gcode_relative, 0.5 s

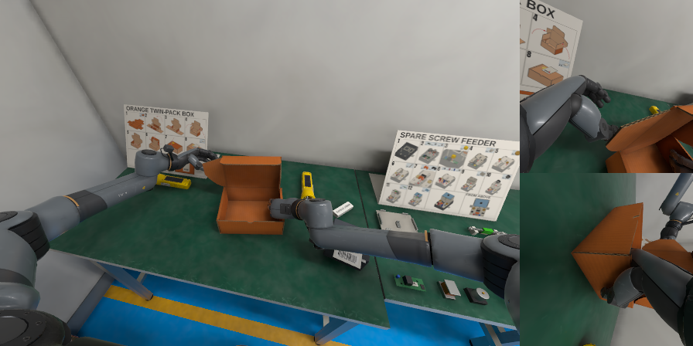R 585 4 835, 68 0 -74, -6 100 -6, 4, tips 14 38 121, 25 58 123, 6 59 123, -14 59 121. L 669 285 952, 7 -85 -53, -99 -11 4, 50, tips 17 -14 123, 27 -80 125, 6 -80 125, -16 -80 121. Base. Head 9 43. Camera 131 13 1443, 72 12 -68, 16 -99 0

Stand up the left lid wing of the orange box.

T1 G91 G1 X0.0 Y0.0 Z0.0 A0.0 B0.0 C0.0 S0.0
T2 G91 G1 X-51.8 Y-17.6 Z2.6 A0.4 B-2.9 C1.4 S50.6
